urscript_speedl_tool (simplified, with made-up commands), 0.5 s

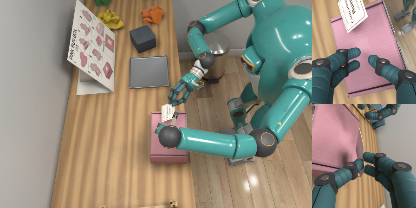R 23 970 629, -64 34 -69, -48 -88 1, 0, tips 0 -7 145, 12 5 146, -12 6 145. L -1 966 488, -1 86 50, 92 21 -34, 11, tips 0 15 145, 12 -14 147, -12 -14 147. Base. Camera 1115, -5 84 54, 100 5 0

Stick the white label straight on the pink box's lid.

right: speedl(in_tool([0.058, -0.026, 0.086, -0.02, 0.00, -0.02]), a=5)
right: rq_move(255)
right: set_thumb([0.000, 0.000, 0.000])
right: set_index([0.000, 0.000, 0.000])
right: set_middle([0.000, 0.000, 0.000])
left: speedl(in_tool([0.000, 0.000, 0.000, 0.00, 0.00, 0.00]), a=5)
left: rq_move(231)
left: set_thumb([0.000, 0.000, 0.000])
left: set_index([0.000, 0.000, 0.000])
left: set_middle([0.000, 0.000, 0.000])
set_base([0.000, 0.000, 0.000])
